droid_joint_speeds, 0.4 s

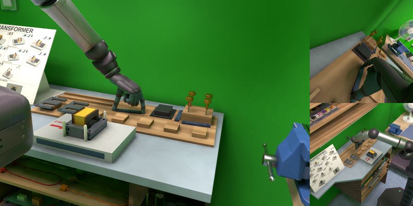R joints -25 74 -27 63 -15 49 105, 675 3 21, 0 -1 -100, 21 -98 1, 64, tips 15 -8 124, 15 99 125, 6 44 67, -10 41 60, -21 41 54. Torso joints 821. Base. Camera -103 -341 361, 89 29 -34, 33 -94 6

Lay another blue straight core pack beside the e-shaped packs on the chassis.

[-0.03, -0.11, 0.00, 0.28, -0.17, -0.46, -0.26, 0.49, 0.000, 0.000, 0.000, 0.000, 0.000, 0.000, 0.000, 0.000, 0.000, 0.000, 0.000, 0.000, 0.000, 0.000, 0.000, 0.000, 0.000, 0.000, 0.000]
